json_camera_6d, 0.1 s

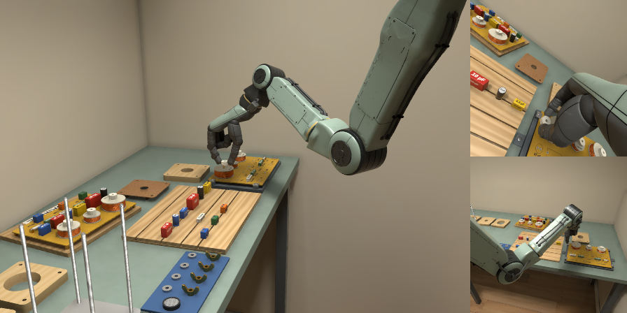R -29 7 1326, 1 96 30, -93 -9 35, 6, tips 20 40 148, 21 75 149, 8 53 80, -13 50 71. Camera 503, -1 -95 -30
{"arm": {"position": [-0.029, 0.007, 1.326], "rotation": [-0.360, 0.280, -0.890, -0.933, -0.094, 0.348], "gripper": 0.006, "thumb": [0.020, 0.040, 0.148], "index": [0.021, 0.075, 0.149], "middle": [0.008, 0.053, 0.080], "ring": [-0.013, 0.050, 0.071]}}

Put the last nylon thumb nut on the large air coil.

{"arm": {"position": [-0.032, -0.002, 1.365], "rotation": [-0.328, 0.290, -0.899, -0.945, -0.091, 0.315], "gripper": 0.000, "thumb": [0.020, 0.043, 0.148], "index": [0.022, 0.072, 0.149], "middle": [0.008, 0.053, 0.081], "ring": [-0.013, 0.050, 0.071]}}
